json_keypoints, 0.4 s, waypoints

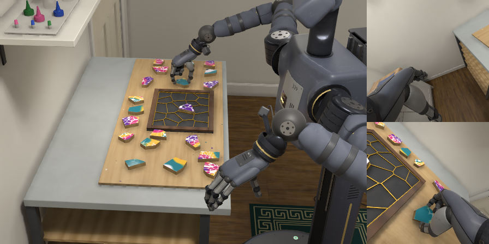R 349 -578 868, -1 0 -100, 100 -9 -1, 27, tips 15 18 124, 15 75 126, 6 44 74, -10 40 66, -21 39 59. L 421 384 1079, 0 0 -100, -100 0 0, 96, tips 15 12 123, 21 -106 124, 4 -106 125, -13 -107 122, -28 -104 102. Base. Camera 726 1244 1867, -17 -82 -54, -98 20 1
{"right": {"points": [350.2, -577.9, 988.0, 326.1, -575.8, 868.2, 372.5, -579.8, 867.8], "thumb": [14.8, 17.5, 124.3], "index": [14.8, 74.6, 125.5], "middle": [6.2, 43.6, 74.2], "ring": [-9.6, 40.2, 65.7], "little": [-21.3, 38.7, 59.3]}, "left": {"points": [421.5, 384.4, 1199.4, 363.3, 384.5, 1079.4, 479.3, 384.5, 1079.3], "thumb": [15.0, 12.0, 123.1], "index": [21.1, -105.7, 124.2], "middle": [4.0, -106.2, 125.3], "ring": [-12.5, -106.9, 121.5], "little": [-28.1, -104.4, 102.2]}, "base": [0.0, 0.0, 0.000]}

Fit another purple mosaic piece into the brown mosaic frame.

{"right": {"points": [348.5, -575.1, 1010.8, 333.9, -574.0, 890.8, 363.5, -576.8, 890.8], "thumb": [16.1, 30.4, 121.9], "index": [16.0, 63.4, 123.4], "middle": [6.2, 43.7, 70.0], "ring": [-9.6, 40.2, 61.5], "little": [-20.3, 39.2, 55.1]}, "left": {"points": [422.4, 384.5, 1199.6, 364.4, 384.5, 1079.6, 480.4, 384.5, 1079.6]}, "base": [0.2, 0.0, 0.000]}
